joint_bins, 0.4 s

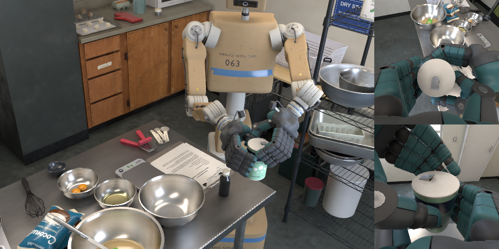R joints 37 0 86 34 -54 62, 760 -4 213, 76 57 -31, 61 -80 1, 74, tips 0 -53 180, 43 47 183, 14 47 183, -14 47 183, -43 47 183. L joints 65 10 59 48 -87 50, 756 -1 259, 32 -63 -70, -89 -46 1, 77, tips 0 52 180, 43 -50 184, 14 -50 184, -14 -50 184, -43 -50 184. Torso joints 588. Camera 1987 -273 1113, -85 1 -53, -1 100 3

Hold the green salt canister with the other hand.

128 128 128 128 128 128 96 128 128 128 128 128 128 128 128 128 128 128 128 128 128 128 128 128 128 128 128 128 146 128 136 128 128 121 128 128 121 128 128 120 128 128 121 128 128
